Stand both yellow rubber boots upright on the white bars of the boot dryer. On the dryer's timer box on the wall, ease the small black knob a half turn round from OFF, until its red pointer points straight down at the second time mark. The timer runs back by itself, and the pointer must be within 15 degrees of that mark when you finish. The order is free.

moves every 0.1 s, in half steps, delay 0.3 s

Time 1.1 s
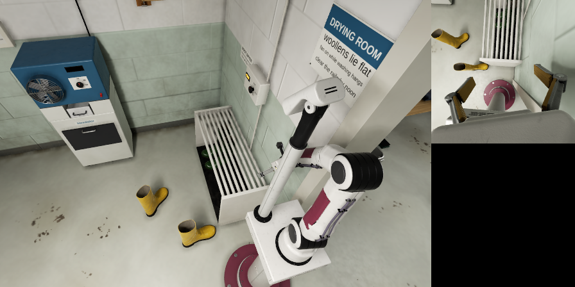C551 R581750414485591537586494550144

hold
R499488506502500501500
R496470514506498501500
R491444523511496502500
R488424528513492501500
R481404531515488502500
R477386530516484500500
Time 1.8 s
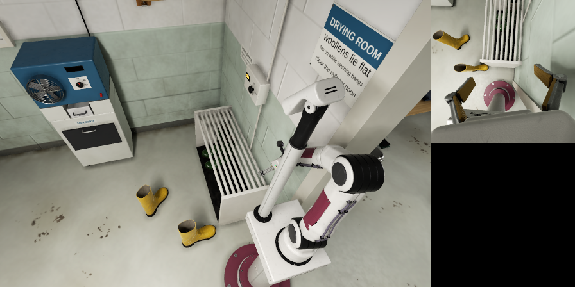C551 R580745416484590540586493551144

R472374527517480499500
R468366523519476495500
R463364519520470494500
R460364516519468493500
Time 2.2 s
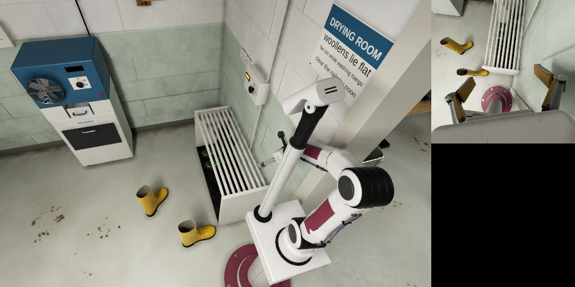C551 R577727421480586547581488557144

R459364517519468493500
R461364518520468494500
R462364521522472495500
R464364525524474496500
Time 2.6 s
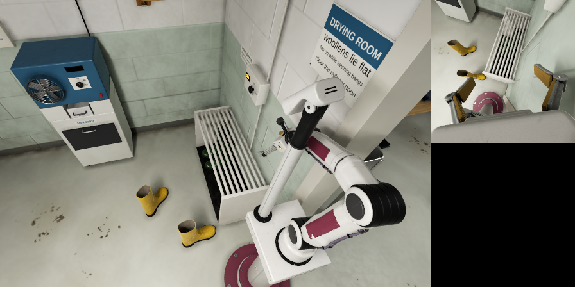C551 R570704424475582552569478569144

R469364528524478498500
R476362532525482501500
R480362533527486502500
R487362534526488504500
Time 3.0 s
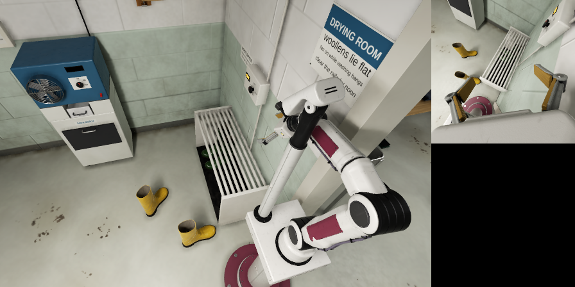C551 R564680428469575558557466575144

R490360532527490505500
R494360529529492506500
R494358525529494506500
R497358521529494506500
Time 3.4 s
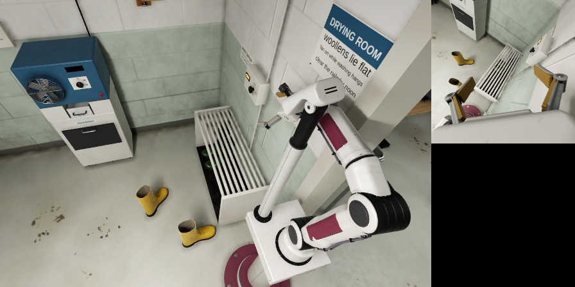C551 R561656434463565566552456573144

R499356518531496507500
R500356512532496505500
R499356506532496505500
R497356501533496504500
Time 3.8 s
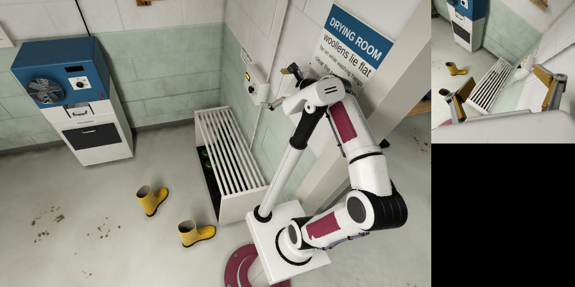C551 R561631437458552574550445567144

R496356495533494504500
R494356487533494504500
R491358480534494502500
R486360473534494502500
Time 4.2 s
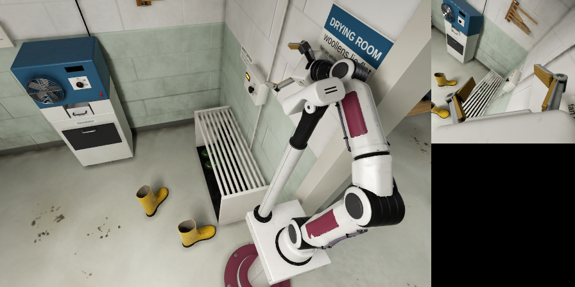C551 R560606438455537581550435557144

R481362465535492500500
R475364457535492500500
R467370447535490500500
R457376439534488497500
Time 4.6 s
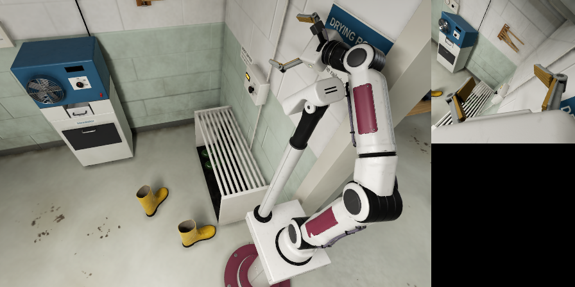C551 R558582434452521585548425545144

R446388430533484496500
R434402423532482494500
R421420415527480493500
R412438410524478491500
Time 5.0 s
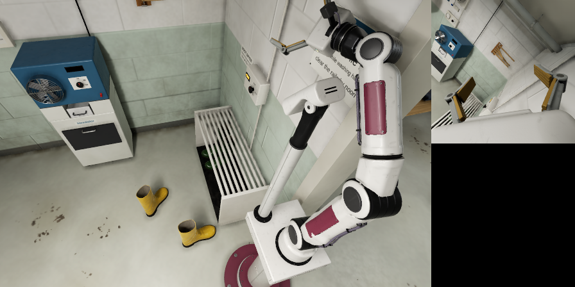C551 R552561424447505584544416533144

R408456409521476489500
R408474412516476489500
R408488412513476487500
R408500412511476486500
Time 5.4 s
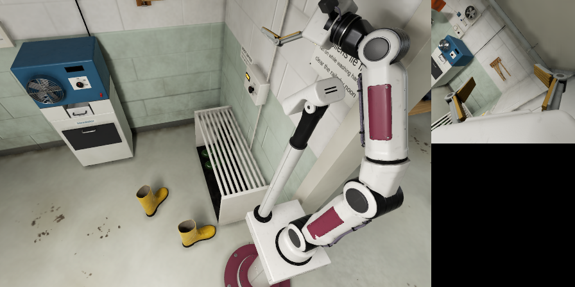C551 R538549409437496577536410525144

R408510412511474486500
R408522412509474485500
R409530410509474485500
R410542406509474482500
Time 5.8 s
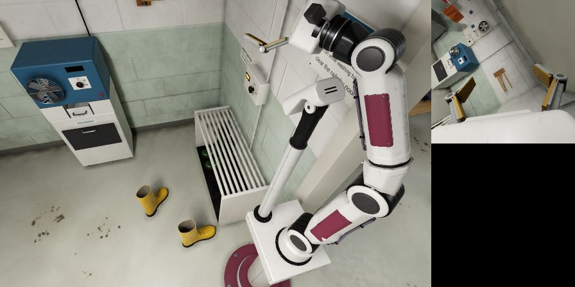C551 R522548394427496568525406522144

R411552404508472479500
R413564403507472476500
R418576408508474475500
R424588412507474474500
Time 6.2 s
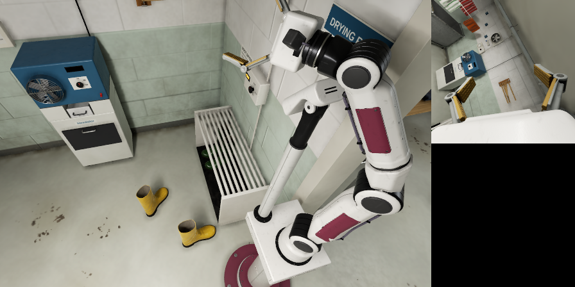C551 R507554378418500557513403519144

R429600420505474473500
R438610428501476471500
R445618436500478469500
R452626443498480468500
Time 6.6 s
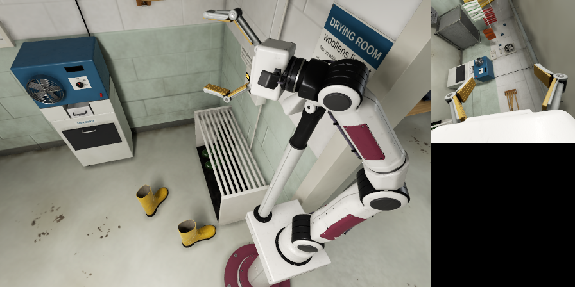C551 R493568363411511544495401515144

R459630452497480470500
R467636459495480469500
R473638463494482471500
R479640469493482470500
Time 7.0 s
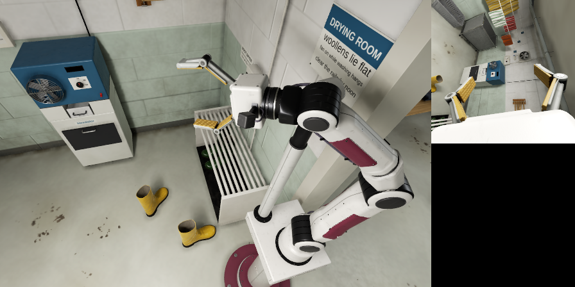C551 R484589353410527533476404514144

R483640471490484470500
R488642474490484470500
R492642474487486471500
R498642476486486473500
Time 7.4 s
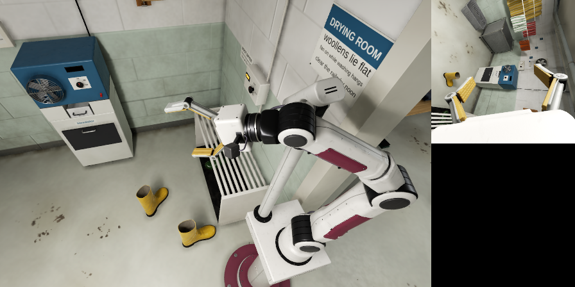C551 R480613347413543523459410514144

R502642478485486475500
R503638479486486477500
R503632479485486479500
R502618480484488483500
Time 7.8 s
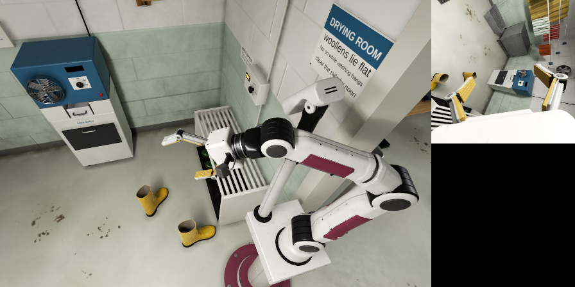C551 R479638343419558512444419516144

R501602482487488487500
R500572488492492490500
hold
hold
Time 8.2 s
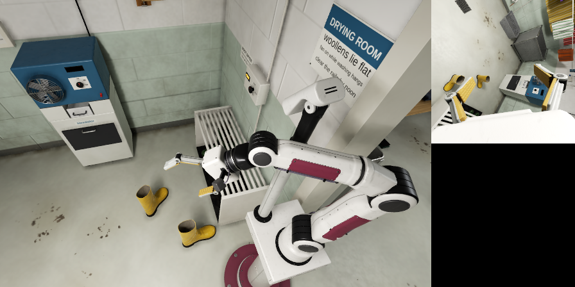C551 R480659339425566501435426518144

R501502498
hold
hold
R499526495497496498500
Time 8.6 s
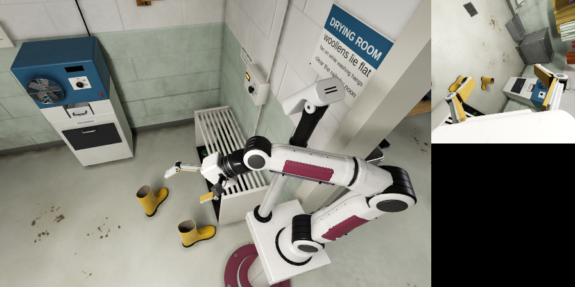C551 R480664338427568498433428518144

R497556489495492497500
R493586484494490494500
R489602479494486494500
R483616478499484495500
R476626481500484496500
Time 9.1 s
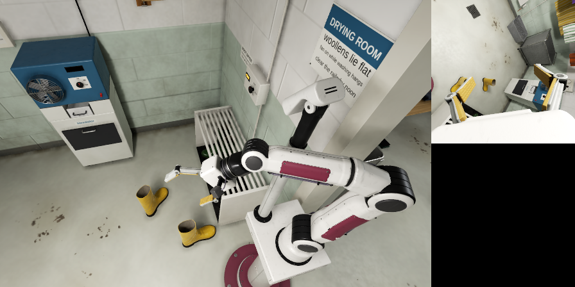C551 R479671337428569494431430517144

R472630485507484497500
R465632493512486496500
R465632500515488495500
R463632508519490493500
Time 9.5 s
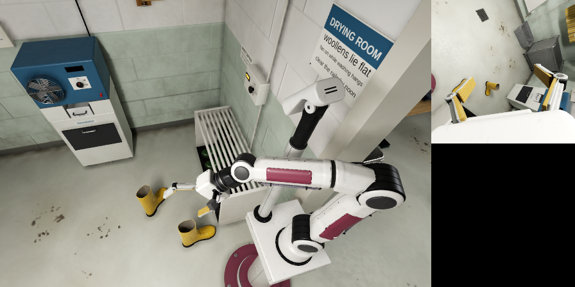C551 R475692333431571487428432511144

R467632515521492492500
R469632521524494491500
R476632525523494488500
R478632529523496488500
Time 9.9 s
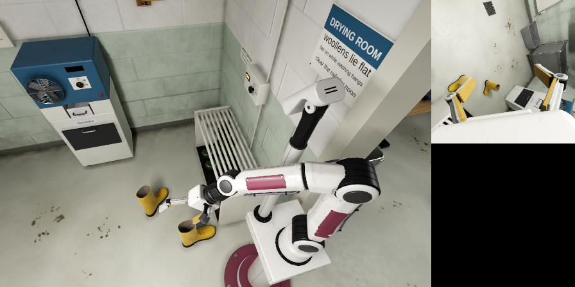C551 R469715334434575490425434499144

R485632533524496487500
R489634533524498487500
R494632536525498485500
R498632538525498485500
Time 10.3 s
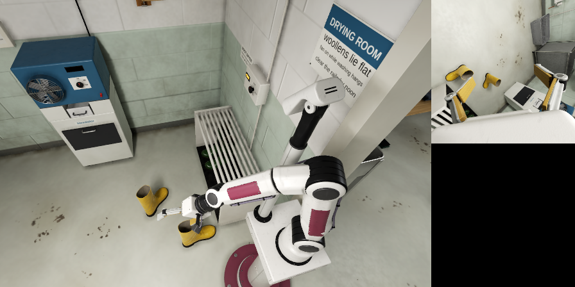C551 R465738339440580499421440487144

R503632542525498485500
R505632543525498485500
R507632542525498485500
R507632542525496485500
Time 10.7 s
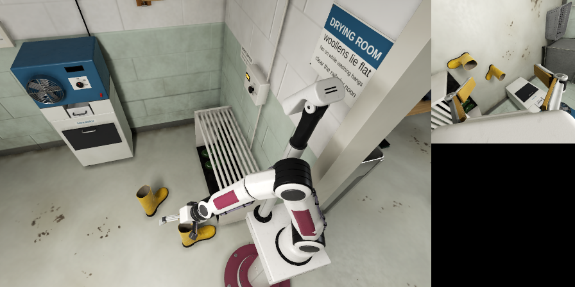C551 R464761345447584511416450478144

R509632543524496484500
R509630543523496486500
R509630543523496486500
R507630542522494487500
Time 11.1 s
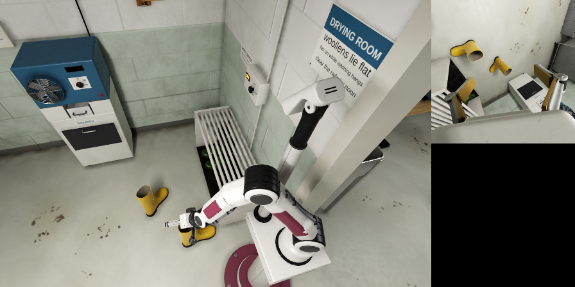C551 R465784353455586522413462469144

R506630541522494487500
R506630541519494488500
R504630540519496488500
R503630542518496490500
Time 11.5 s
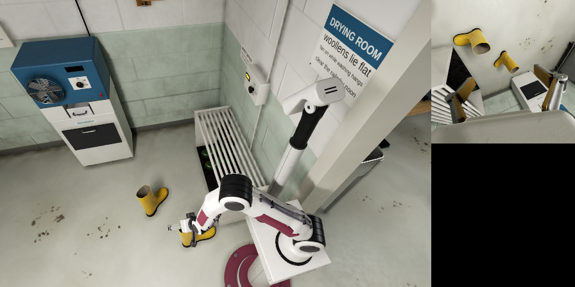C551 R466806360461586532411474462144

R502630539516496489500
R501630540515496490500
R501630540515496490500
R501630540512496491500
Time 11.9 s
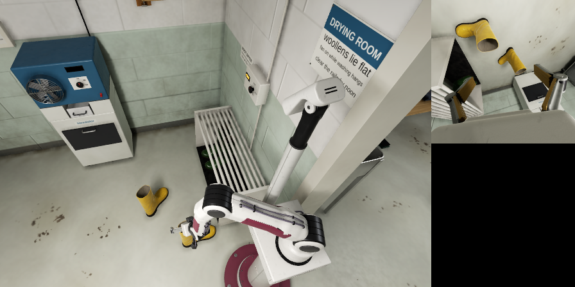C551 R467829367467585540411485458144

R500630539511496493500
R500630539509496494500
R498628538509498494500
R496626537508498495500
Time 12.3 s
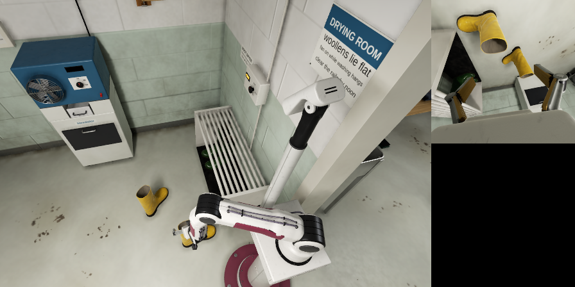C551 R467852374471584546411494455144

R494616534
R493602531504500498500
R490580524
R491560518
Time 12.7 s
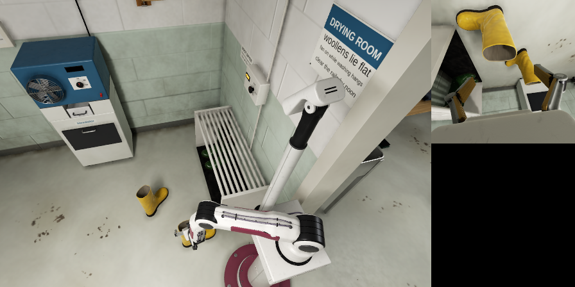C551 R466874381473582550411499454144

R494538510
R497522505
R498512503
hold
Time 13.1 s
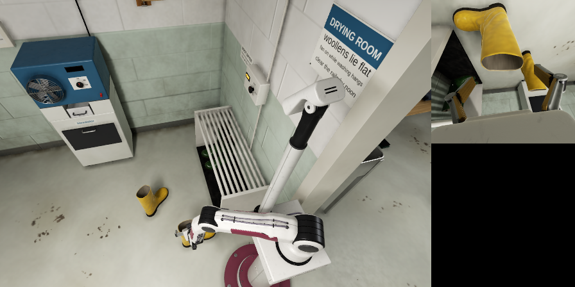C551 R465885384474582551411500454144

hold
hold
R499518506
R494538513
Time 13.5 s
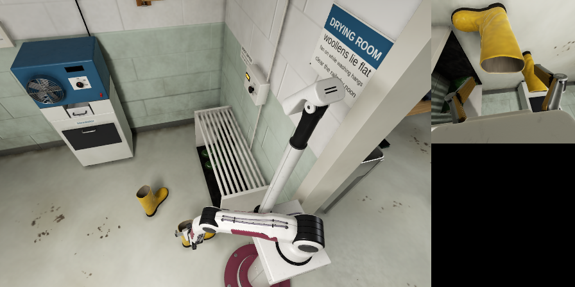C551 R465887385474582551411500454144

R493558519
R489568522
R489568522
R490564520
R492552516
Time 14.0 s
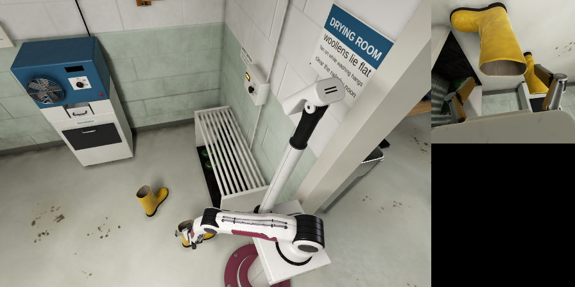C551 R464893387474582551411500454144

R494540510
R494524506
hold
hold
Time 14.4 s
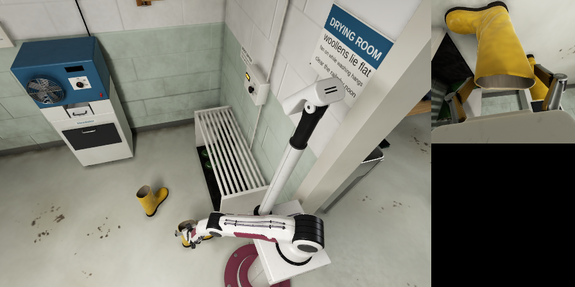C551 R462904390474582551411500454144

R500500500500500500460
R500500500500500500460
R500500500500500500460
hold
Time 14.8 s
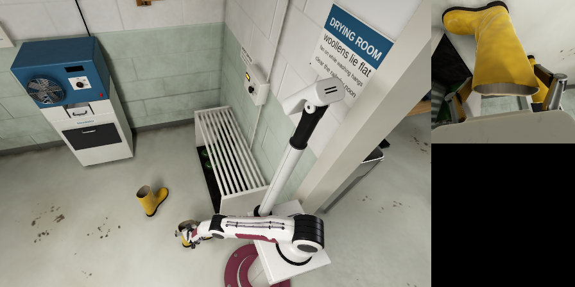C551 R462906391474582551411500454144

hold
R500500500500500500460
R498500499500500500490
R498500499500500500490
R498500499499500502490
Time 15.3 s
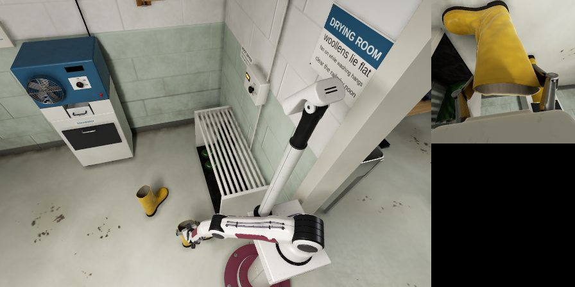C551 R462906391474582551411500454125

R498502499499498502490
R498502499499498502490
R498502499499500502490
R497502501499500502490
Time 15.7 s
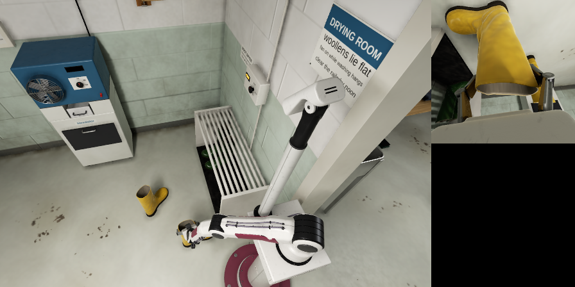C551 R462906391474582551411501454119

hold
hold
hold
hold
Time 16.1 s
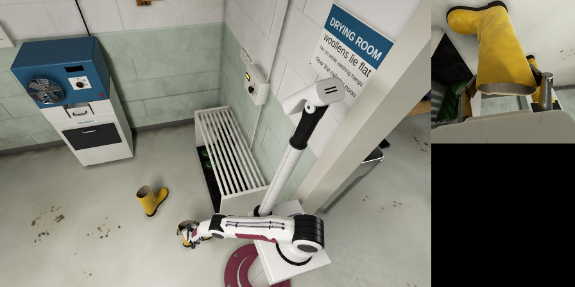C551 R462906391474582551411501454117

R498488499
R497470501500500504500
R495448501499504506500
R496428502497510505500
R496414502496516507500
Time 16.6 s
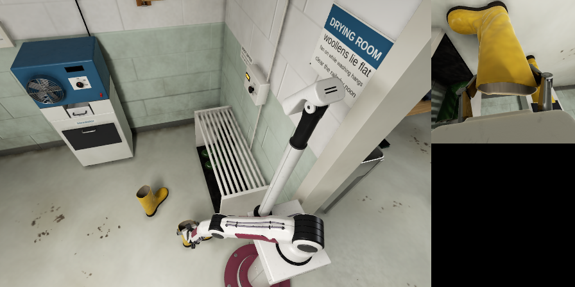C551 R462905391474582551411500454116

R491402504495520516500
R485396505494524522500
R484394507493526524500
R482396510492530525500
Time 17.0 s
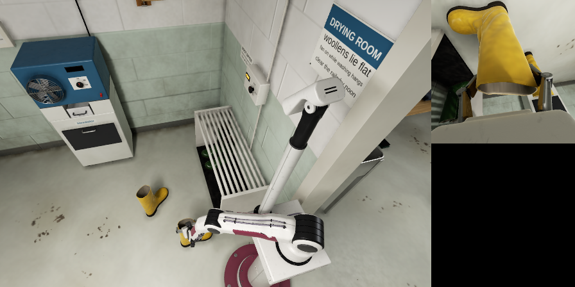C551 R461894391472582549409493460116

R480396514493532531500
R479396515495532532500
R480394518496530533500
R480392521498528534500
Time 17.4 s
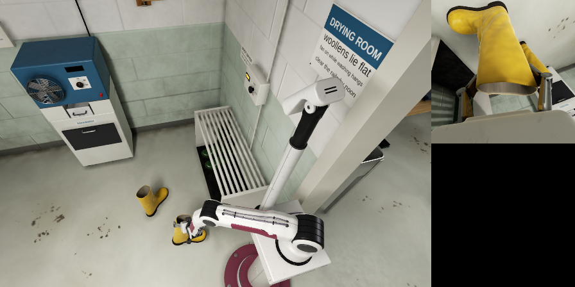C551 R458877392466580550406476475116

R479390523498526538500
R480390525498526538500
R482388526501526538500
R482388529503524542500
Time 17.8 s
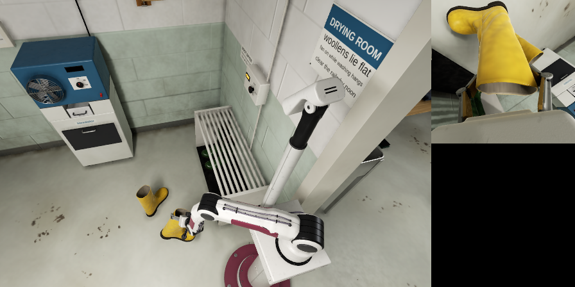C551 R454859395459573554411455492116

R481388531504522544500
R484390535504520544500
R486392538505522543500
R485398540508520545500
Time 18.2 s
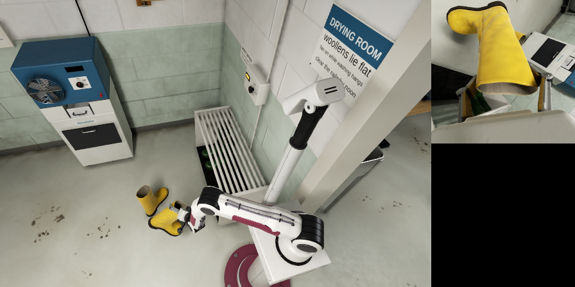C551 R451841400451563560423436504116

R485404545509518547500
R484416549510518546500
R484428553511518544500
R482444552511516544500
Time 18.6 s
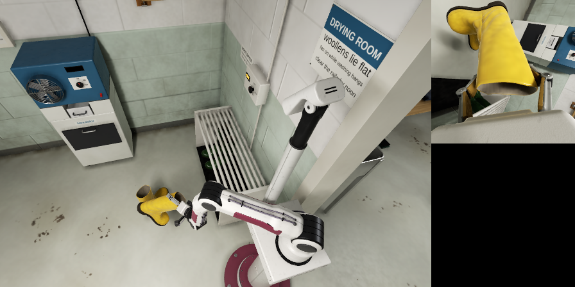C551 R449823406445548568442419510116

R481456551512512542500
R482468550511510539500
R483480551511510537500
R485490547510510534500
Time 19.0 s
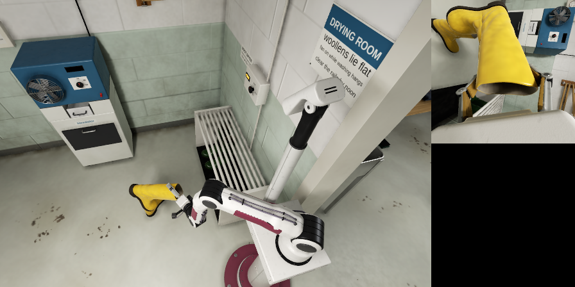C551 R446812415443531576463408510116

R485498545511508532500
R489510538511506528500
R492518533509504524500
R497526521506502520500
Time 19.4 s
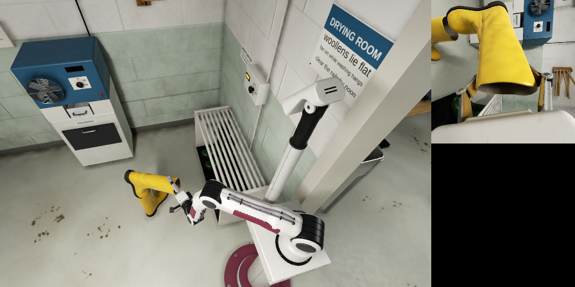C551 R443809424444517581481402507117

R497528512
R498520503
R497508501504500509500
hold
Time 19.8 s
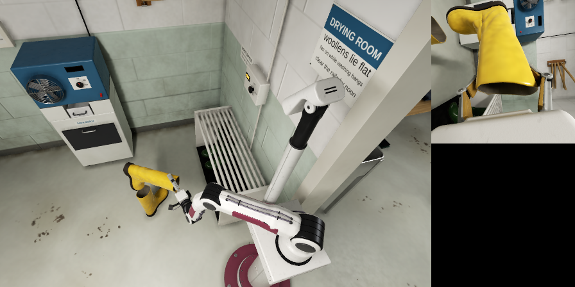C551 R442813429445509583490401504117

hold
R500496500
hold
R499500502
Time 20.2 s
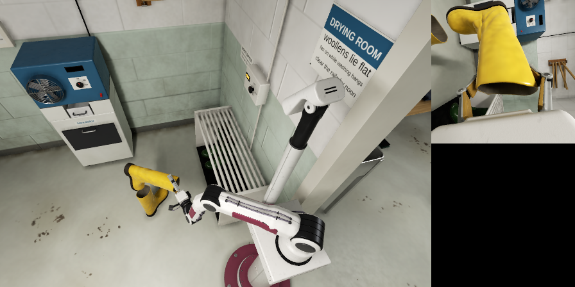C551 R442815429445509583489401504117

R494510506505502508500
R493522508503502507500
R492532505
R495540501
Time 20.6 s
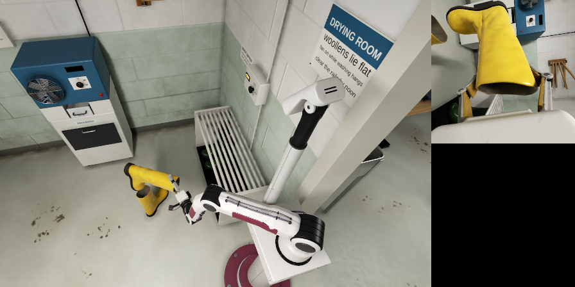C551 R442815430445509583489401504117

R497546501504498509500
R500550500
R500554500
R498552499504500509500
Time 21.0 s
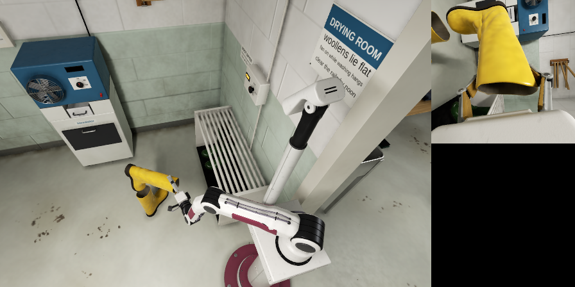C551 R440822430446510584488401504117

R500552500
R501546498
R501542498
R500538500
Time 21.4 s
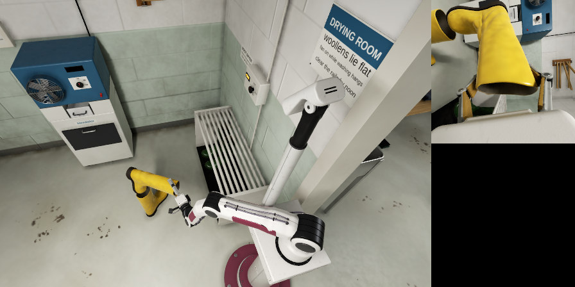C551 R440831431447510584488401504117

R500534500
R500530500
R501530498
R501522498
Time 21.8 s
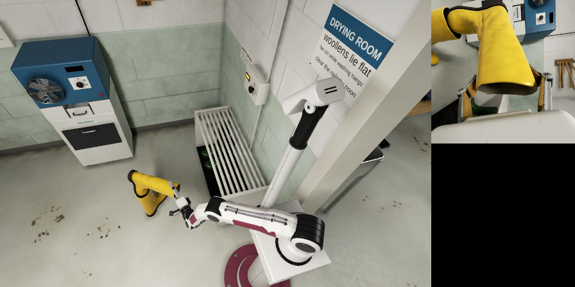C551 R440839431447510584488401504117

R501514498
hold
hold
hold
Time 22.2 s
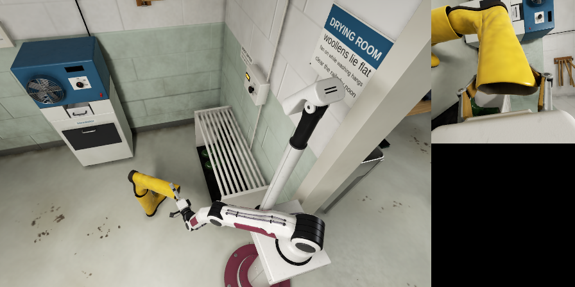C551 R440844430446507584492400503117

hold
R507502497
R513504494
R520508491
